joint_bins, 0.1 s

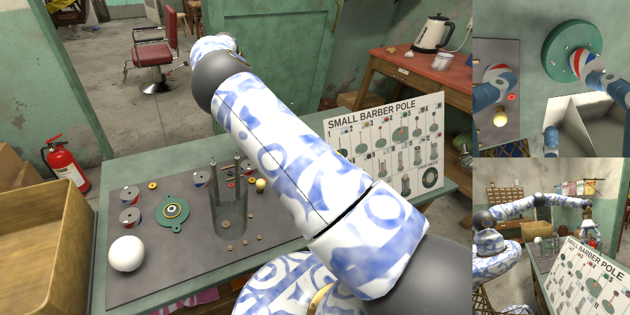R joints -5 73 -60 53 33 79 93, 592 -265 160, -25 -32 -91, -57 -72 41, 85, tips 0 -50 147, 44 25 146, -44 25 147. Torso joints 591. Base. Camera 101 181 589, 61 -44 -66, -59 -80 -1

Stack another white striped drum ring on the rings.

117 124 131 138 130 122 128 153 128 128 128 128 128 128 128 128 128 128 128 128 128
